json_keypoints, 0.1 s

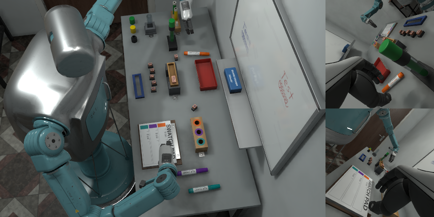R 440 -100 115, -6 32 -95, -16 93 32, 34, tips 15 23 124, 21 71 125, 4 71 125. L 407 574 113, 25 -7 -97, -29 95 -14, 36, tips 15 -21 124, 21 -72 125, 4 -72 125. Base. Camera 575 -578 1326, -14 49 -86, 97 22 -3
{"right": {"points": [447.1, -138.7, 228.2, 444.4, -125.3, 106.0, 435.7, -75.4, 123.4], "thumb": [15.1, 22.5, 124.1], "index": [21.0, 70.8, 125.4], "middle": [4.2, 71.4, 125.1]}, "left": {"points": [376.5, 582.5, 228.4, 398.6, 600.9, 108.6, 414.6, 548.0, 116.4], "thumb": [15.2, -21.4, 124.1], "index": [21.0, -72.3, 125.5], "middle": [4.2, -72.0, 125.3]}, "base": [0.0, 0.0, 0.000]}

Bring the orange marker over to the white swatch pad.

{"right": {"points": [447.0, -138.9, 228.8, 444.4, -125.6, 106.5, 435.6, -75.3, 124.1], "thumb": [15.2, 21.4, 124.3], "index": [21.0, 71.1, 125.5], "middle": [4.2, 71.5, 125.1]}, "left": {"points": [380.9, 575.2, 221.6, 401.9, 591.9, 101.3, 417.5, 538.8, 109.7], "thumb": [15.3, -22.0, 124.4], "index": [21.0, -72.4, 125.5], "middle": [4.2, -72.0, 125.4]}, "base": [0.1, 0.0, 0.000]}
